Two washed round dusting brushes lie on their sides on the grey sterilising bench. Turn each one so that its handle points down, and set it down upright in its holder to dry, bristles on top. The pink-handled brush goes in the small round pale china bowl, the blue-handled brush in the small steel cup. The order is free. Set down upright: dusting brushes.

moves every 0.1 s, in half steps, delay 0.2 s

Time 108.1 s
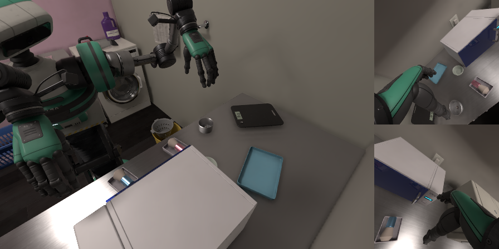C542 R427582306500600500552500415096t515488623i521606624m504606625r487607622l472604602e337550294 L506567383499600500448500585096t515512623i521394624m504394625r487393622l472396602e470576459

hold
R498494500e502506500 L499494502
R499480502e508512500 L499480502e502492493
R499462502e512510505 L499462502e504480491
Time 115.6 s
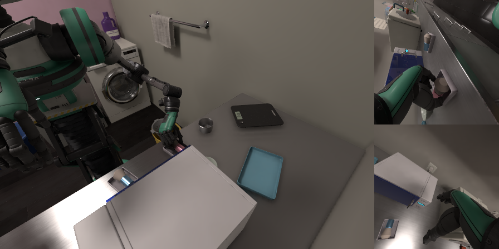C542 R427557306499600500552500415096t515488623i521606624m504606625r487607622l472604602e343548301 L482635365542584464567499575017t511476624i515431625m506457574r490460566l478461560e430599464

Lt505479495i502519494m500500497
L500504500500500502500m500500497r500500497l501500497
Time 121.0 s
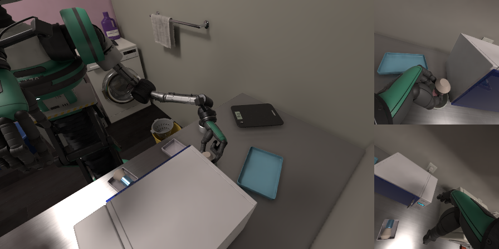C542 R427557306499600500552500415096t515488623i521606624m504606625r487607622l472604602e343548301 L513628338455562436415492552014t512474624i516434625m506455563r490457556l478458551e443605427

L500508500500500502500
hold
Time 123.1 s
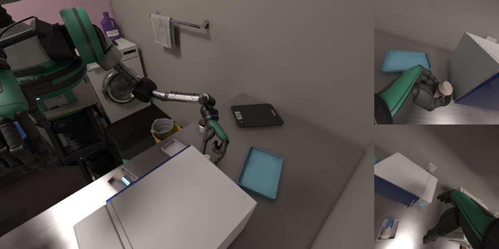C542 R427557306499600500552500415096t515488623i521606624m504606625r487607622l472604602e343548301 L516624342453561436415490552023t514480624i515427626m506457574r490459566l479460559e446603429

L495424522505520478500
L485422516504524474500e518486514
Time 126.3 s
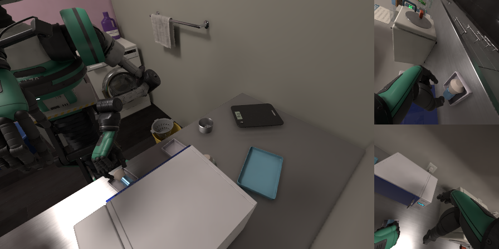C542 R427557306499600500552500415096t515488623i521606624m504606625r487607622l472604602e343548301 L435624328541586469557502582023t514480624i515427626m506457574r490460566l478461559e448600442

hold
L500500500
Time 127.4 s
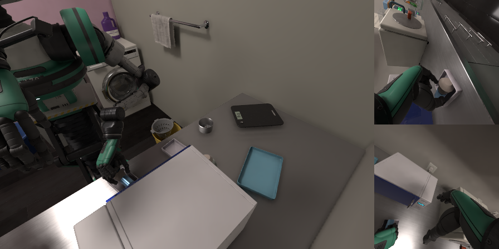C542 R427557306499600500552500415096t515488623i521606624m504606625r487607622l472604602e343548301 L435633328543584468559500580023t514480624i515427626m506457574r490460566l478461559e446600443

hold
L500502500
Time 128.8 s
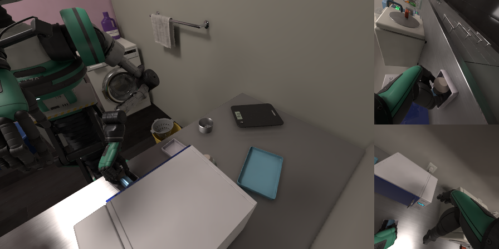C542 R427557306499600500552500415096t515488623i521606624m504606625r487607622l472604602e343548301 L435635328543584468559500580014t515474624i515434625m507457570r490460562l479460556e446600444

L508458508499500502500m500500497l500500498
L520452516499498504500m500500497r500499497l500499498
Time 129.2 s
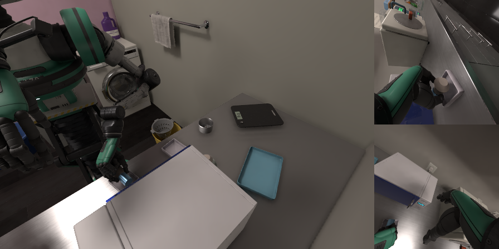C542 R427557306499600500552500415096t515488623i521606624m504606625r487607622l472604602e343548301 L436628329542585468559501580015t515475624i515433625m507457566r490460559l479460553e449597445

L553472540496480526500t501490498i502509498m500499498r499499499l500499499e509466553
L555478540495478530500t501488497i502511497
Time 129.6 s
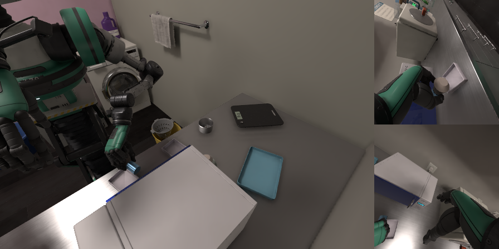C542 R427557306499600500552500415096t515488623i521606624m504606625r487607622l472604602e343548301 L445621337533590470549511587015t515475624i515433625m507456563r490458557l478459551e452590455

L556488544497476530500t501482495i502517495
L558490543495476530500t502480495i503519494
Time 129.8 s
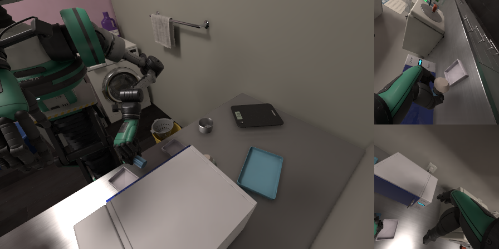C542 R427557306499600500552500415096t515488623i521606624m504606625r487607622l472604602e343548301 L451620341525592472540517590015t515474624i516434625m507455563r490458556l478458551e452586460

L558490543495476530500
L558492543497476530500r500499500
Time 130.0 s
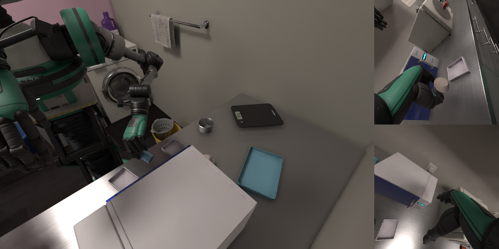C542 R427557306499600500552500415096t515488623i521606624m504606625r487607622l472604602e343548301 L457619346517594472529522593014t515474624i515434625m507455562r490458556l478458551e450584465

L559494545497476530500t502483495i502517495
L559494545497476530500t502485496i501515496
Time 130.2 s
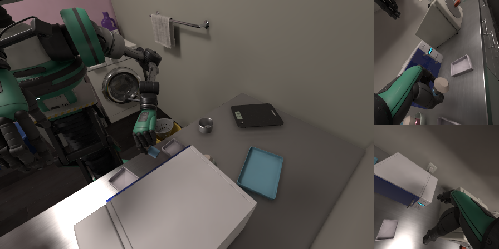C542 R427557306499600500552500415096t515488623i521606624m504606625r487607622l472604602e343548301 L462618350509595471519527595014t515474624i516434625m507455562r490457556l478458551e447583469

L559496545497476530500t502483495i501517495
L558496543497478530500t502481494i502519493
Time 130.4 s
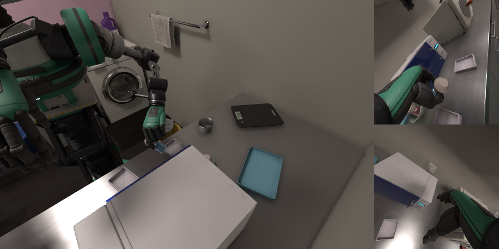C542 R427557306499600500552500415096t515488623i521606624m504606625r487607622l472604602e343548301 L468617355501596470507529595014t515474624i516434625m507455562r490457556l478458551e444583471

L558496543497478530500t501487496i501513496
L559496545497476530500t501492498i501508498
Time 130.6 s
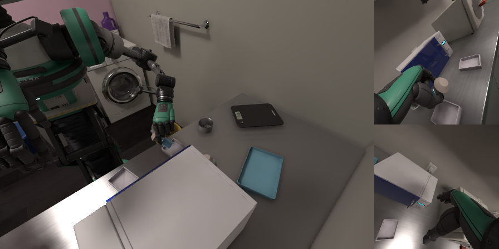C542 R427557306499600500552500415096t515488623i521606624m504606625r487607622l472604602e343548301 L474617360493595469496531595014t515474624i515434625m507455562r490457556l478458551e441584472

L559496545497476530500
L557498546495476530500i501507498
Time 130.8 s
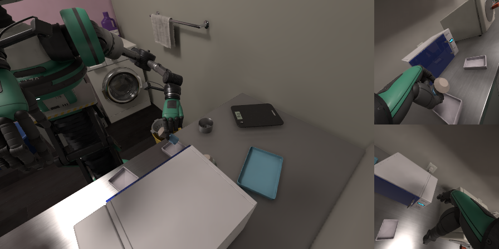C542 R427557306499600500552500415096t515488623i521606624m504606625r487607622l472604602e343548301 L481616365484593466482531593015t515475624i515434625m507455562r490457556l478458551e440585473

L557498546495476530500
L559498545497476530500
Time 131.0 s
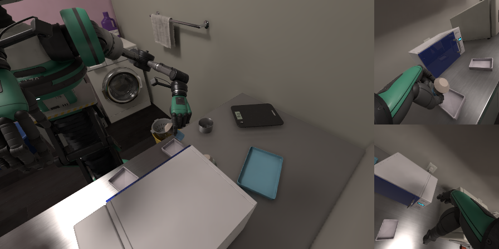C542 R427557306499600500552500415096t515488623i521606624m504606625r487607622l472604602e343548301 L487616370477590463470530591015t515475624i515434625m507455562r490457556l478458551e439586473

L559498545497476530500
L557500546497476530500
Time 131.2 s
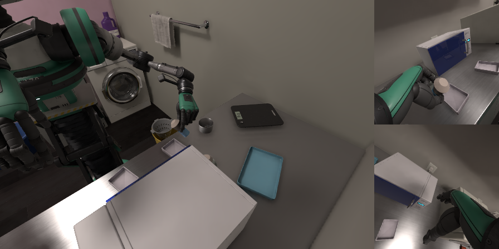C542 R427557306499600500552500415096t515488623i521606624m504606625r487607622l472604602e343548301 L491616374472587460462528588015t515475624i515433625m507455562r490457556l478458551e438587473

L557502546497476530500
L557502546497478530500e514492497
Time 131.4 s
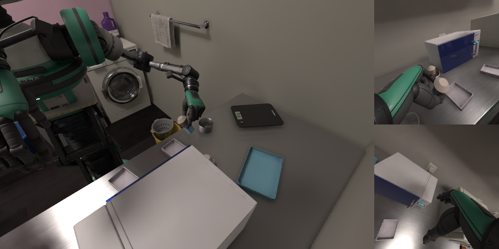C542 R427557306499600500552500415096t515488623i521606624m504606625r487607622l472604602e343548301 L497615378466583456451525584015t515475624i515433625m507455562r490457556l478458551e439587472

L557504546495478530500e516490496
L556504544495476530500
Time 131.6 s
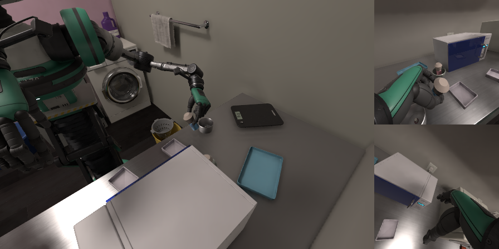C542 R427557306499600500552500415096t515488623i521606624m504606625r487607622l472604602e343548301 L503616383461579452442520579015t515475624i515433625m507455562r490457556l478458551e440586471

L549508541497476530500
L541508533497476530500
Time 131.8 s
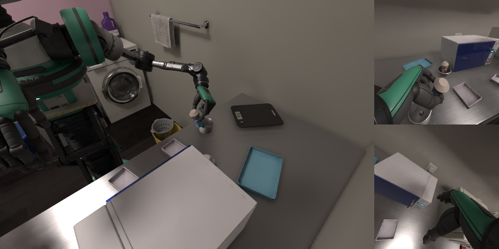C542 R427557306499600500552500415096t515488623i521606624m504606625r487607622l472604602e343548301 L509616387457573447434514574015t515474624i515433625m507455562r490457556l478458551e442585471

L529510524498480525500
L516510515499486519500
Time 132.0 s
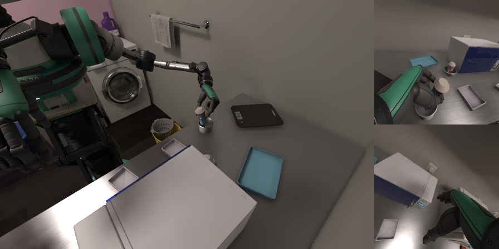C542 R427557306499600500552500415096t515488623i521606624m504606625r487607622l472604602e343548301 L515617392453566441425506566015t515474624i515433625m507455562r490457556l478458551e443585470

L508508508499492511500
hold
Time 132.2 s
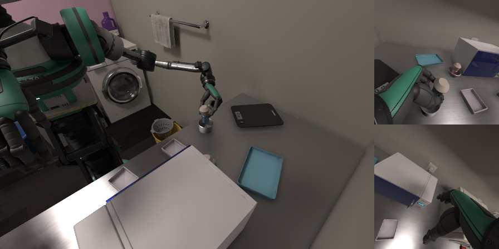C542 R427557306499600500552500415096t515488623i521606624m504606625r487607622l472604602e343548301 L516617393452563439422501562015t515474624i515433625m507455562r490457556l478458551e444585470

L500500500500498500500
hold
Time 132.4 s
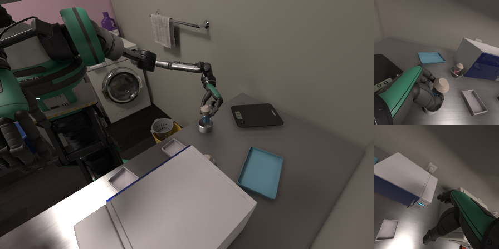C542 R427557306499600500552500415096t515488623i521606624m504606625r487607622l472604602e343548301 L517618394452561437420499560015t515474624i515433625m507455562r490457556l478458551e444585470

hold
L499508502
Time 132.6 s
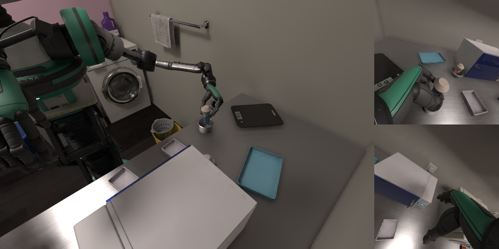C542 R427557306499600500552500415096t515488623i521606624m504606625r487607622l472604602e343548301 L517618394452561437420499560015t515474624i515433625m507455562r490457556l478458551e444585470

L499518502
L499530502500500502500
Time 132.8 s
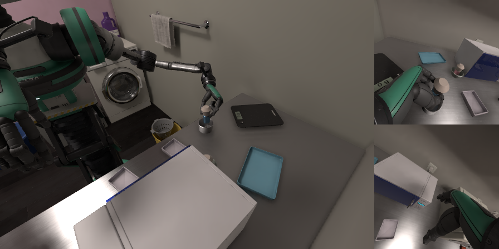C542 R427557306499600500552500415096t515488623i521606624m504606625r487607622l472604602e343548301 L517618394452561437420499560015t515474624i515433625m507455562r490457556l478458551e443585470

L501536504501500504500
L501536504501500504500
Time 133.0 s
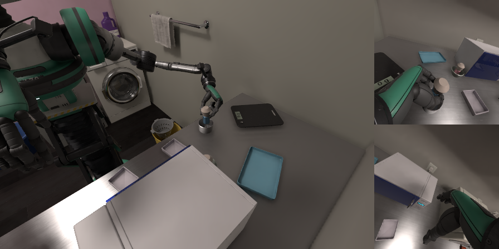C542 R427557306499600500552500415096t515488623i521606624m504606625r487607622l472604602e343548301 L517621394452561437420499560015t515474624i515433625m507455562r490457556l478458551e443586469

L500532502503500503500
L498526500
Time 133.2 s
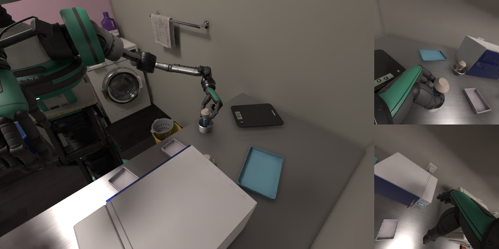C542 R427557306499600500552500415096t515488623i521606624m504606625r487607622l472604602e343548301 L517625395451560437420497560015t515474624i515433625m507455562r490457556l478458551e444587468

L500520500500500502500
L500514502500500502500
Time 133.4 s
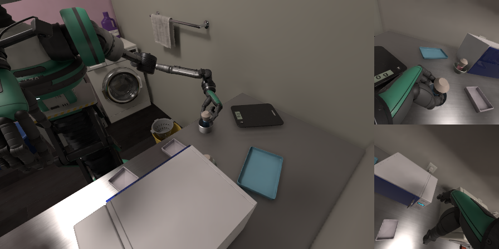C542 R427557306499600500552500415096t515488623i521606624m504606625r487607622l472604602e343548301 L517629395450560438420496560015t515474624i515433625m507455562r490457556l478458551e444588467

L500508500500500502500
hold
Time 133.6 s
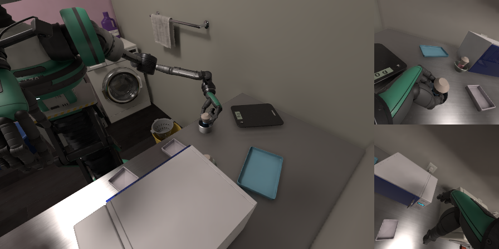C542 R427557306499600500552500415096t515488623i521606624m504606625r487607622l472604602e343548301 L517630395450560438420495560015t515474624i515433625m507455562r490457556l478458551e444588466

hold
hold
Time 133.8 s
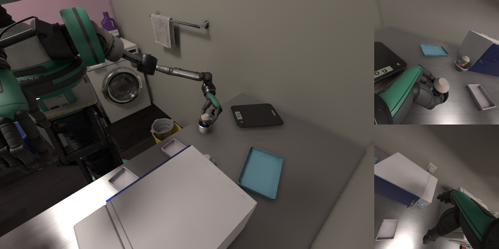C542 R427557306499600500552500415096t515488623i521606624m504606625r487607622l472604602e343548301 L517631395449560438420495560015t515474624i515433625m507455562r490457556l478458551e444588466

Lt500495499i501504499
Lt500501500i500501500
Li500499500
Lt500502500i500498500
